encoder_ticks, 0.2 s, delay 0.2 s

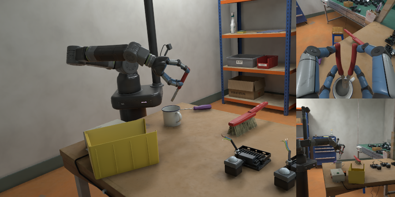R joints 50 73 98 117 140 -37 -87, 416 327 228, 1 85 -52, 76 -34 -55, 70, tips 0 -43 146, 46 1 146, 1 42 146, -41 0 146. Camera 1679 313 500, -95 -12 -28, -9 99 -11
2616,2875,3168,3381,3640,1632,1061,70,0,-43,146,46,1,146,1,42,146,-41,0,146

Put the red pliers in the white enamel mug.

2632,2917,3167,3390,3645,1636,1068,55,0,-27,142,23,-3,140,-3,19,139,-19,5,139
